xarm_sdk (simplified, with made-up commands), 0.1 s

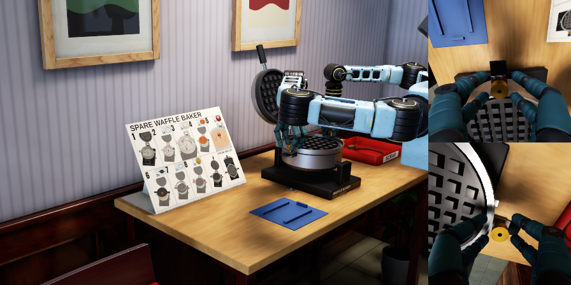R 504 -128 175, 0 0 -100, 33 -94 0, 34, tips 18 -25 131, 19 25 131, -19 25 131, -19 -25 131. L 501 131 175, 0 0 -100, 99 -10 0, 33, tips 19 25 131, 19 -25 131, -19 -24 131, -19 25 131. Base. Camera -495 1502 664, 68 -68 -28, -71 -71 1
right.set_servo_cartesian([504.2, -128.1, 174.5, -179.7, 0.2, 19.5])
right.set_gripper_position(258)
right.move_thumb(18.4, -25.0, 130.9)
right.move_index(18.6, 25.0, 130.8)
right.move_middle(-18.6, 24.9, 130.9)
right.move_ring(-18.6, -24.9, 131.1)
left.set_servo_cartesian([500.9, 131.4, 175.3, 179.8, 0.1, 84.2])
left.set_gripper_position(255)
left.move_thumb(18.6, 24.7, 131.2)
left.move_index(18.6, -25.0, 130.9)
left.move_middle(-18.6, -24.5, 131.1)
left.move_ring(-18.6, 24.8, 131.1)
base.move(0.0, 0.0, 0.0)

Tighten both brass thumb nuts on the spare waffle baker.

right.set_servo_cartesian([503.9, -120.4, 174.0, -180.0, -0.2, 58.0])
right.set_gripper_position(257)
right.move_thumb(18.8, -25.0, 131.0)
right.move_index(18.6, 25.3, 130.7)
right.move_middle(-18.6, 24.8, 130.8)
right.move_ring(-18.6, -25.0, 131.1)
left.set_servo_cartesian([494.0, 134.5, 175.2, 180.1, 0.0, 122.1])
left.set_gripper_position(254)
left.move_thumb(18.5, 25.2, 131.0)
left.move_index(18.6, -24.8, 130.9)
left.move_middle(-18.6, -24.7, 131.1)
left.move_ring(-18.6, 24.9, 131.1)
base.move(0.0, 0.1, 0.0)
